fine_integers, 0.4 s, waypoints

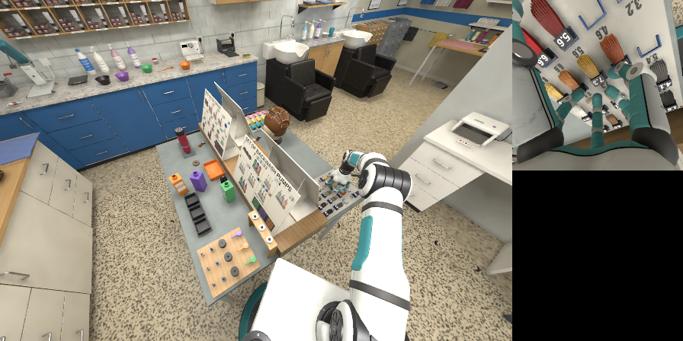R 747 37 47, 0 0 -100, -83 56 0, 93, tips 0 -119 127, 33 -7 147, 13 18 147, -14 18 146, -34 -6 147. Base. Head 25 50. Camera 14 220 904, 58 27 -77, 42 -91 0
74655,3728,4704,14775,-27720,49,9325,0,-11860,12713,3325,-684,14691,1325,1836,14694,-1369,1802,14632,-3406,-600,14744,0,0,0,4377,8728

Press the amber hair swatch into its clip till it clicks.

77011,3426,4498,14768,-27704,28,9452,0,-11857,12737,2592,-788,14633,1405,1950,14744,-1351,1780,14620,-2521,-825,14657,-12,6,1,4370,8728
